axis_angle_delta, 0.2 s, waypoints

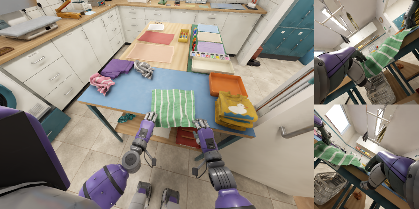R 382 -125 -1, 73 23 -64, 61 20 77, 44, tips 15 18 124, 21 76 126, 4 76 125, -13 77 122. L 372 91 -21, 70 -6 -71, -71 6 -71, 81, tips 15 1 124, 21 -95 126, 4 -95 125, -13 -94 122. Base. Camera 121 16 500, 58 13 -80, 21 -98 0

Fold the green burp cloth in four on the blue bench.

right position: 0.1 0.0 0.0; gripper: 4.2; thumb: 0.0 0.2 0.0; index: 0.0 -0.3 0.0; middle: 0.0 -0.2 0.0; ring: 0.0 -0.2 0.0
left position: 0.0 0.0 -0.1; rotation: 0.18 0.97 -0.18 0.2; gripper: 8.0; thumb: 0.0 0.0 0.0; index: 0.0 0.1 0.0; middle: 0.0 0.1 0.0; ring: 0.0 0.0 0.0
base: 0.0 0.0 0.0
